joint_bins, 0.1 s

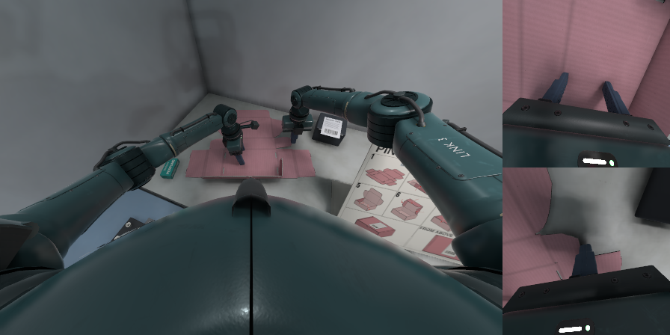R joints 78 11 -113 37 99 -66 27, 607 -184 32, 2 -7 -100, 1 -100 7, 0. L joints 55 11 -67 59 63 -76 -48, 535 39 16, 0 -21 -98, -100 -1 0, 64. Torso joints 453. Base. Head 0 56. Camera 97 -1 569, 56 0 -83, 0 -100 0

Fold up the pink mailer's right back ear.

131 128 129 132 127 126 131 0 128 128 128 128 128 128 128 150 128 128 128 128 128 128
